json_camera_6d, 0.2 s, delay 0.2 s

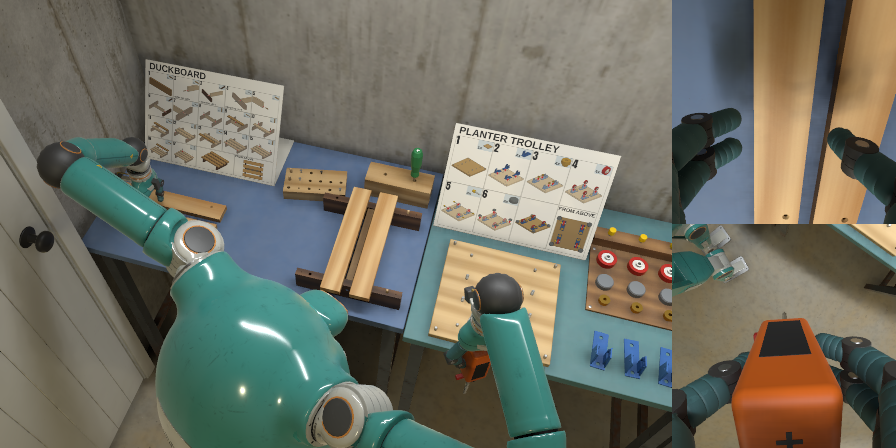R 252 245 1166, 3 57 82, 96 -24 14, 35, tips 0 -25 144, 12 27 146, -12 28 146. L -505 -44 1789, 0 58 81, 27 -79 56, 60, tips 0 40 146, 12 -37 147, -12 -38 146. Base. Camera 1483, -1 -59 -81
{"right": {"position": [0.252, 0.245, 1.166], "rotation": [-0.275, -0.782, 0.559, 0.961, -0.241, 0.135], "gripper": 0.035, "thumb": [0.000, -0.025, 0.144], "index": [0.012, 0.027, 0.146], "middle": [-0.012, 0.028, 0.146]}, "left": {"position": [-0.505, -0.044, 1.789], "rotation": [-0.964, -0.215, 0.158, 0.267, -0.785, 0.559], "gripper": 0.060, "thumb": [0.000, 0.040, 0.146], "index": [0.012, -0.037, 0.147], "middle": [-0.012, -0.038, 0.146]}, "base": [0.000, 0.000, 0.000]}

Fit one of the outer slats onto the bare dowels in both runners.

{"right": {"position": [0.252, 0.244, 1.166], "rotation": [-0.275, -0.782, 0.559, 0.961, -0.241, 0.135], "gripper": 0.020, "thumb": [0.000, 0.009, 0.128], "index": [0.012, -0.003, 0.135], "middle": [-0.012, -0.004, 0.134]}, "left": {"position": [-0.507, -0.030, 1.807], "rotation": [-0.959, -0.224, 0.174, 0.284, -0.779, 0.559], "gripper": 0.061, "thumb": [0.000, 0.040, 0.146], "index": [0.012, -0.038, 0.146], "middle": [-0.012, -0.038, 0.147]}, "base": [0.000, 0.000, 0.000]}
